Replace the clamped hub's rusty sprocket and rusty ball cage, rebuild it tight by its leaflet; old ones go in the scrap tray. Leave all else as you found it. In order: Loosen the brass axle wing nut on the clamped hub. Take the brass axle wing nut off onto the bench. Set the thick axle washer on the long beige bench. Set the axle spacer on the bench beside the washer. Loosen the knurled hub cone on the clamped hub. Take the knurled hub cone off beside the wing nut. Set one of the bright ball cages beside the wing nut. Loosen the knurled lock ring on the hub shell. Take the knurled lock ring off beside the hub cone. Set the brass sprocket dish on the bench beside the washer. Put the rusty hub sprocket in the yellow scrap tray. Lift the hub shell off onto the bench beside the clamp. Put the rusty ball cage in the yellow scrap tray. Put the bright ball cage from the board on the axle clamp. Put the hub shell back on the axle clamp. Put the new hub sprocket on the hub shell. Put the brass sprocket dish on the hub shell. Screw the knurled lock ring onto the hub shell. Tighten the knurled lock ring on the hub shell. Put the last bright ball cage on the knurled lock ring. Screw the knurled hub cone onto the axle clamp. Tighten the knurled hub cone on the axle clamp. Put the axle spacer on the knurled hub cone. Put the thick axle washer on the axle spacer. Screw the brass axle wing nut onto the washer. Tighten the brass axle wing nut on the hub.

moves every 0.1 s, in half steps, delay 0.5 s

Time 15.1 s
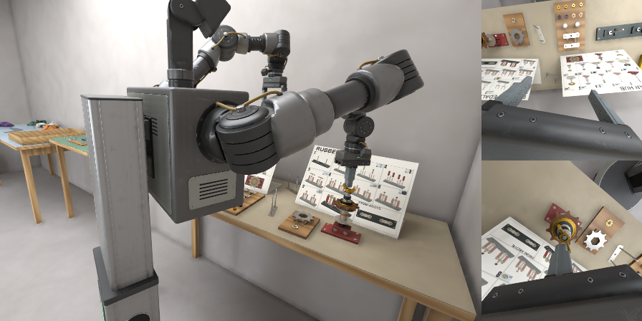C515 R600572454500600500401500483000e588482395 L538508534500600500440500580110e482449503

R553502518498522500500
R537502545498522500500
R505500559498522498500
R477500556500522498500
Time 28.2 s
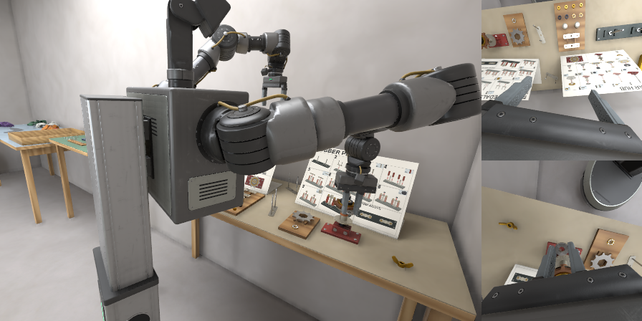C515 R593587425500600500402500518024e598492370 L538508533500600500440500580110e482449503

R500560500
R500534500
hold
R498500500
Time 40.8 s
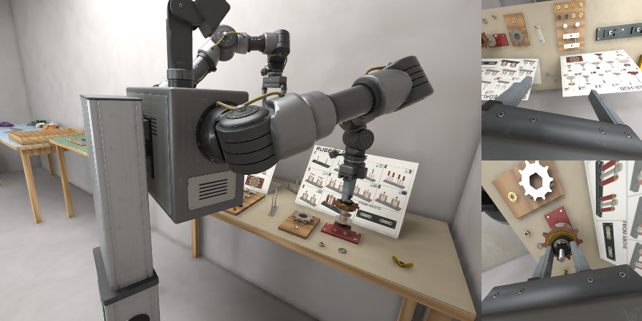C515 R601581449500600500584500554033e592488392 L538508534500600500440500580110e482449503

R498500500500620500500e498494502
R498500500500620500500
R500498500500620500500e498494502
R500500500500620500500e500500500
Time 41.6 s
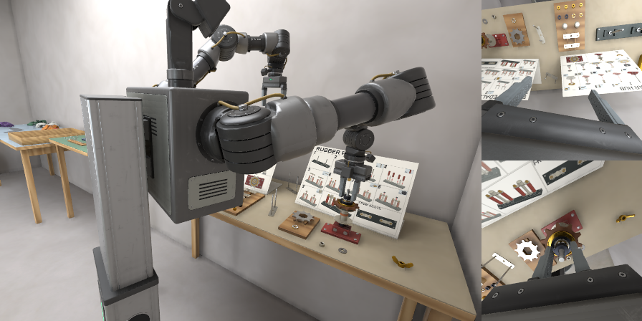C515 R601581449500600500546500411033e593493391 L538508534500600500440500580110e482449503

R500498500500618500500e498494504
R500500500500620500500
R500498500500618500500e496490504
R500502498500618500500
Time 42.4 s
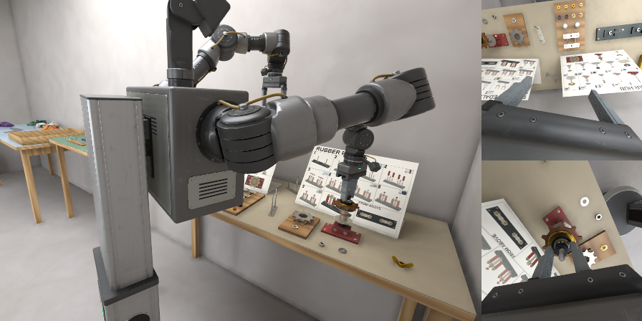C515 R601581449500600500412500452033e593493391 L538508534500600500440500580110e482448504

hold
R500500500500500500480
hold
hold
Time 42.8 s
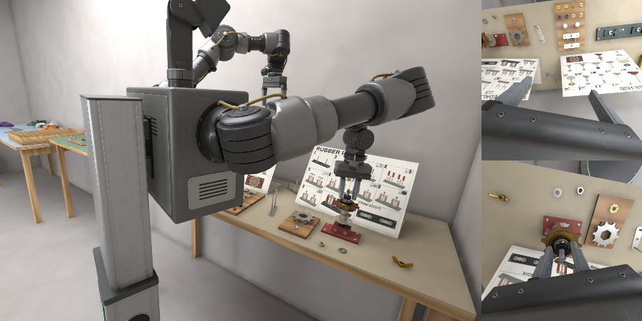C515 R601581449500600500405500532033e593492391 L538508534500600500440500580110e482449503

hold
hold
hold
R500500500500454500500
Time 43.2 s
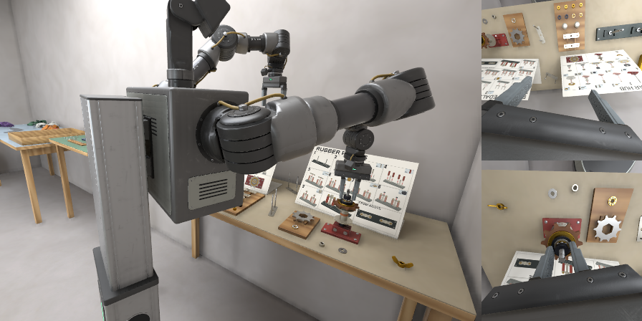C515 R601581449500600500406500534025e593492391 L538508534500600500440500580110e482449503

R500500500500408500500
R500500500500384500500e492476505
R500500500500382500500
R500500500500380500500
R500498498500382500500
R500498500500382500500
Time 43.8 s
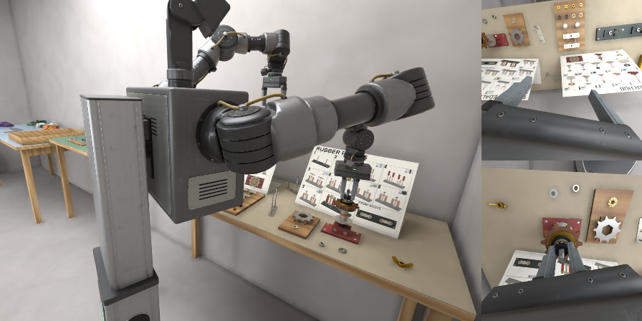C515 R601581449500600500401500515023e593491391 L538508534500600500440500580110e482449503

R500498500500382500500e494488504
R500498500500380500500e500502500
R500498500500380500500
R500498500500382500500e500500498
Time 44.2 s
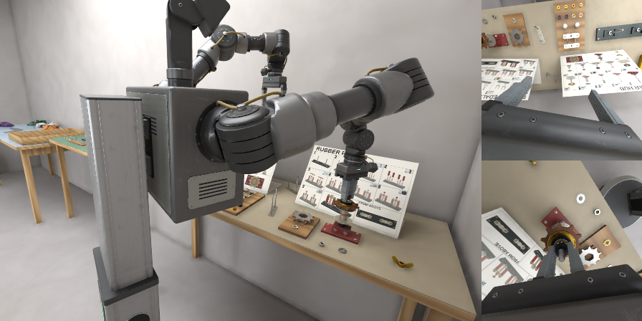C515 R601581449500600500422500437022e591487392 L538508534500600500440500580110e482449504

R500498500500382500500e502502498
R500498500500382500500
R500498500500380500500e500498500
R500498500500380500500
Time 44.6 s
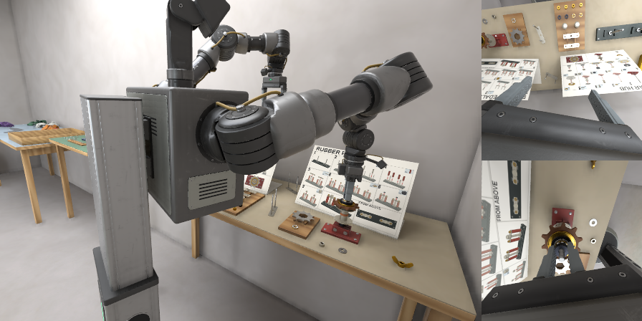C515 R601581449500600500493500400022e590486393 L538508534500600500440500580110e482449503

R500498500500382500500e502504496
R500498500500382500500
R500498500500380500500e500500498
R500498500500380500500e500500498
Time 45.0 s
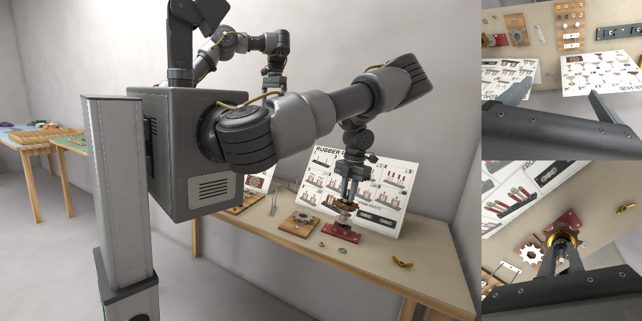C515 R601581449500600500560500420022e590486393 L538508534500600500440500580110e482448504

R500498500500380500500e502504496
R500498500500382500500
R500498500500382500500e500498500
R500498500500382500500
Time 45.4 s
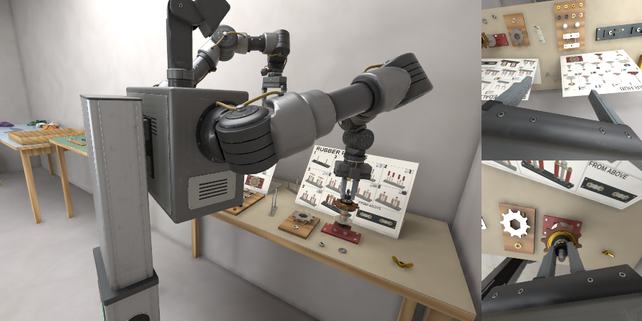C515 R601581449500600500600500501022e590485393 L538508534500600500440500580110e482449503

R500498500500388500511
R500498500500424500500
hold
hold
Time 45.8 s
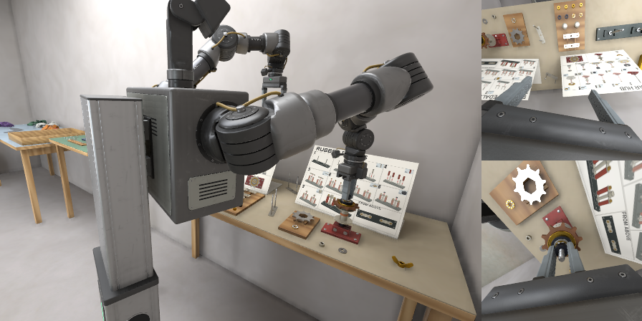C515 R601581449500600500567500575022e590485393 L538508534500600500440500580110e482449503

R500502500500508500500
R498502500500546500500
R498500500500590500500
R500498498500614500500
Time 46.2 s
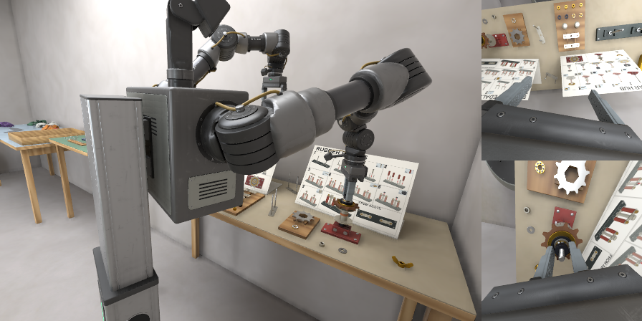C515 R601581449500600500511500599033e589483393 L538508534500600500440500580110e482449503

R500500498500620500500
R500500500500618500500
R500500500500620500500
R500500500500620500500
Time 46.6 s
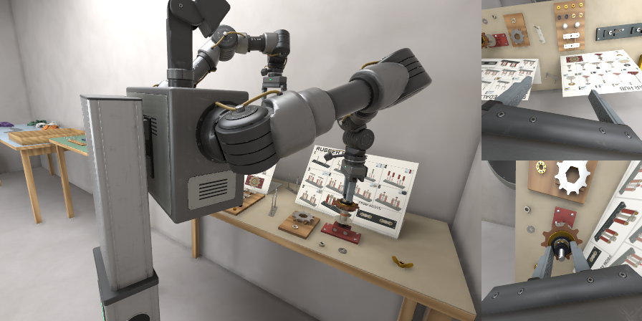C515 R601581449500600500520500598033e589484393 L538508534500600500440500580110e482449504

R498500500500620500500e504512498
R500500500500618500500e500502500
R500500500500618500500
R498500500500620500500e500500500
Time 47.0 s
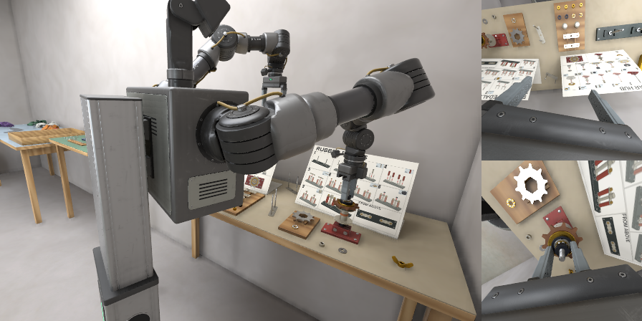C515 R601581449500600500589500545033e592490391 L538508534500600500440500580110e482449504

R498500500500618500500e498494502
R500498500500620500500e498492502
R500500500500620500500e500502500
R500498500500620500500e500500502
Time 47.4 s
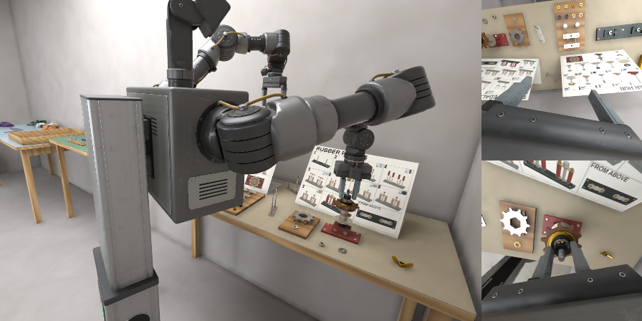C515 R601581449500600500593500464033e593493391 L538508534500600500440500580110e482449503

R500500500500618500500e500502500
R500498500500620500500e498494502
R498500500500620500500
R498498500500620500500e500500502
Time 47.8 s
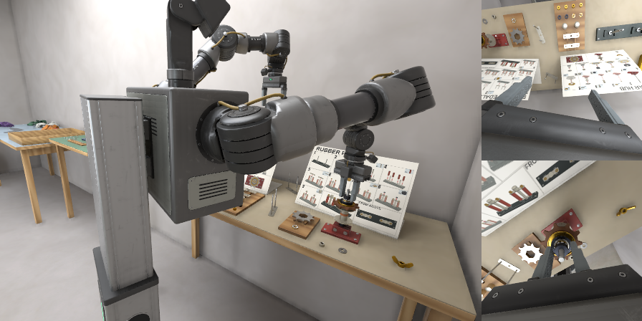C515 R601581449500600500536500407033e593492391 L538508534500600500440500580110e482449504

R500500500500620500500
R500500500500620500500e498496502
R500502500500620500500
R500500500500620500500e498494502
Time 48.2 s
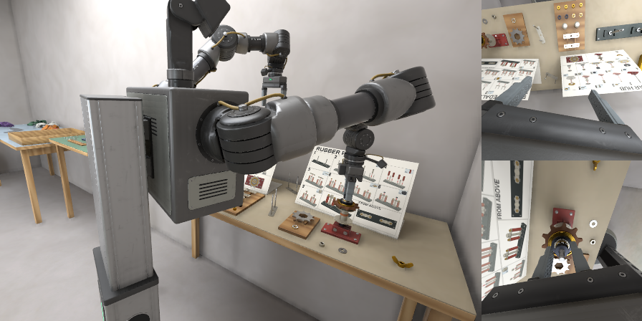C515 R601581449500600500466500406033e593492391 L538508534500600500440500580110e482449503

R500500498500610500500
R500498500500572500500e500498500
hold
R500500500500506500500
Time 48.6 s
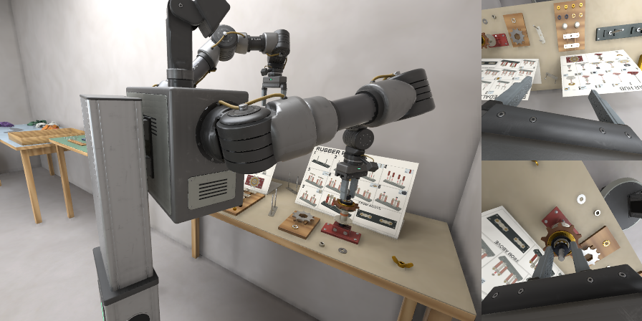C515 R601581449500600500404500473033e593493391 L538508534500600500440500580110e482449503

R500500500500500500480
hold
hold
hold
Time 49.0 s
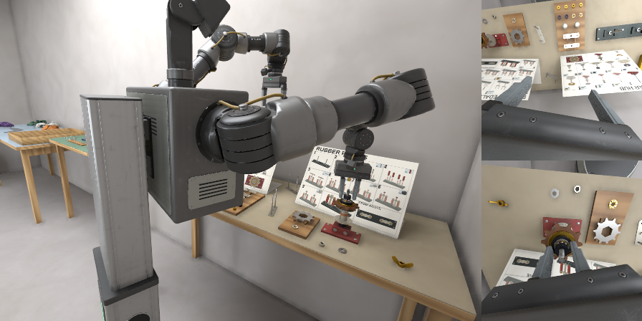C515 R601581449500600500405500533033e593493391 L538508534500600500440500580110e482449504

hold
hold
R500500500500454500500
R500500500500408500500
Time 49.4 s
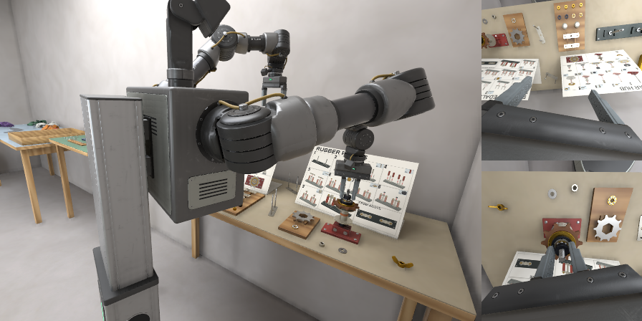C515 R601581449500600500406500535023e593493391 L538508534500600500440500580110e482449504

R500500498500384500500e490472505
R500500498500380500500
R500500498500380500500
R500500498500380500500
R500500498500382500500e494486504
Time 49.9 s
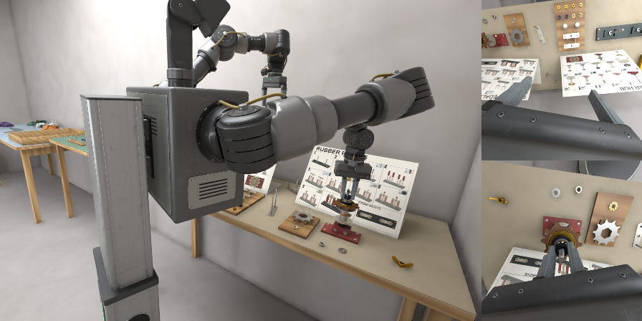C515 R601581449500600500401500516022e593492391 L538508534500600500440500580110e482449504

R500500500500382500500e496492504
R500500500500380500500e500502500
R500500500500380500500
R500500500500380500500e500500500
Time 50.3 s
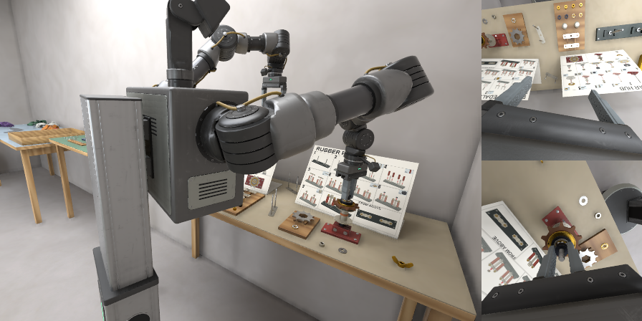C515 R601581449500600500421500438022e591487392 L538508534500600500440500580110e482449503

R500500500500382500500
R500500500500382500500e502502498
R500500500500380500500e502504498
R500500500500380500500e502504498
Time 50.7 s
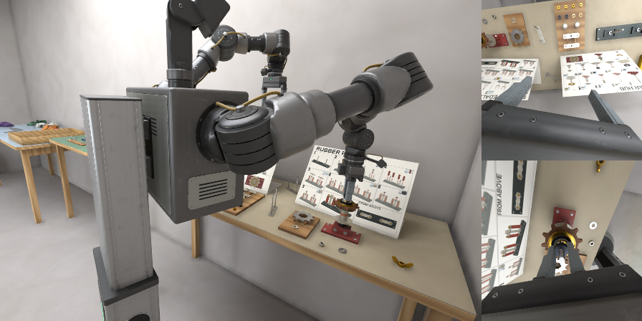C515 R601581449500600500492500400022e590486393 L538508534500600500440500580110e482449503

R500500500500380500500e500500500
R500500500500382500500
R500500500500382500500e502504498
R500500500500380500500
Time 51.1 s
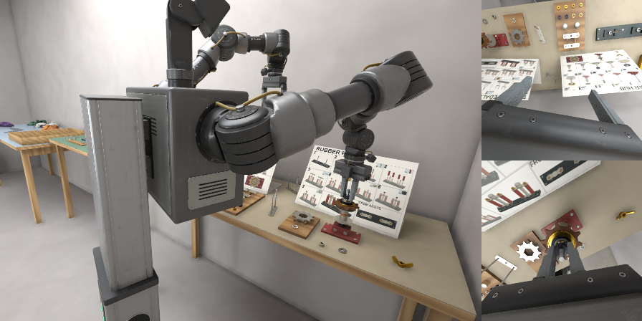C515 R601581449500600500576500434022e590485393 L538508534500600500440500580110e482449503

R500500500500378500500e502504498
R500500500500380500500
R500500500500382500500e502504498
R498500500500380500500
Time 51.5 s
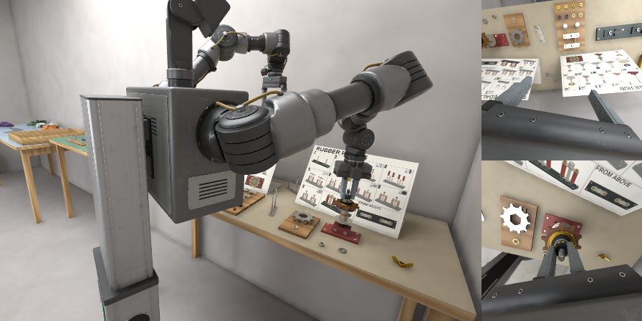C515 R601581449500600500600500501022e590485393 L538508534500600500440500580110e482449504

R498500500500388500511
R498500500500428500500
R498500500500468500500
hold
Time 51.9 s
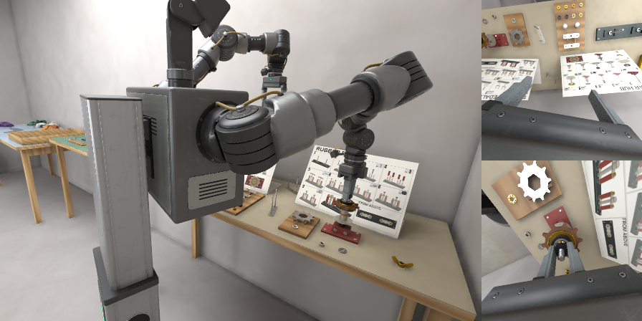C515 R601581449500600500567500574022e590485393 L538508534500600500440500580110e482449504

R502498500500508500500
R502500500500544500500
R500500500500582500500
R498500500500606500500
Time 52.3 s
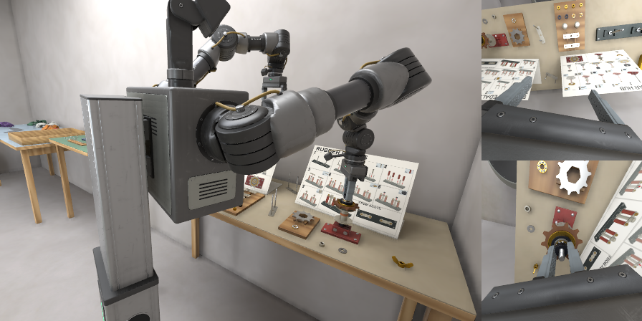C515 R601581449500600500510500600029e589483394 L538508534500600500440500580110e482449504

R500500498500612500500
R500500498500612500500
R500500500500608500500
R500500500500610500500
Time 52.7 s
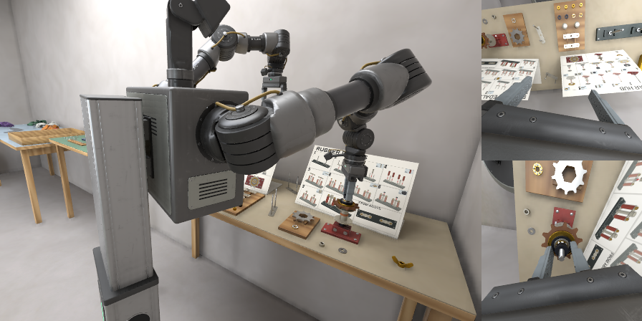C515 R601581449500600500535500594033e590485393 L538508534500600500440500580110e482449504

R500500500500610500500
R500500500500610500500e500502500
R500500500500608500500
R498498500500610500500e498494502
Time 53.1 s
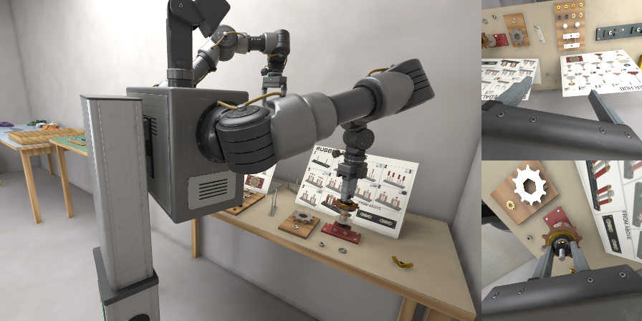C515 R601581449500600500586500551033e592489392 L538508534500600500440500580110e482449504

R498498500500610500500
R500498500500610500500e500500502
R500500500500610500500e498496504
R500500500500610500500
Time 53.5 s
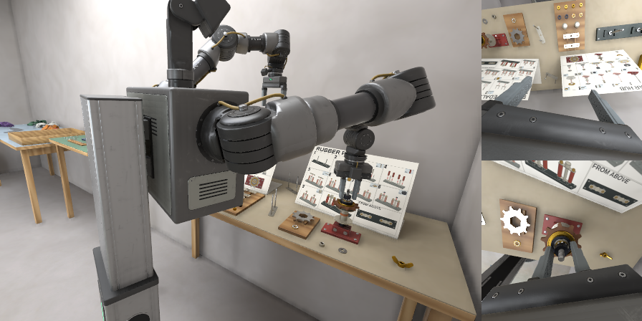C515 R601581449500600500597500477033e593492391 L538508534500600500440500580110e482449503

R498500500500610500500e500500502
R500500500500610500500
R500500500500610500500e498494504
R500500500500610500500
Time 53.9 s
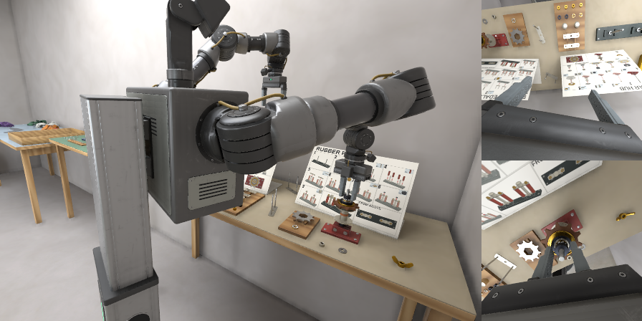C515 R601581449500600500554500416033e593492391 L538508534500600500440500580110e482449503

R500500500500610500500e498496502
R498500500500610500500e498498504
R500500498500604500500e498496502
R498498500500568500500
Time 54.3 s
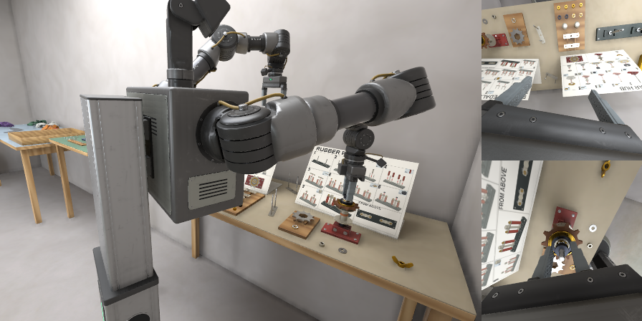C515 R601581449500600500481500402033e593492391 L538508534500600500440500580110e482449503

hold
hold
R500500500500500500480
hold
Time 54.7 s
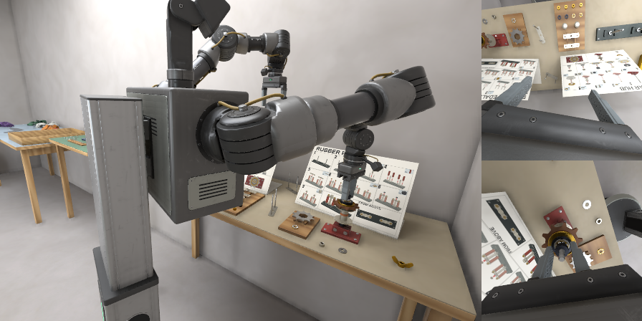C515 R601581449500600500418500442033e593492391 L538508534500600500440500580110e482449503

hold
hold
hold
hold
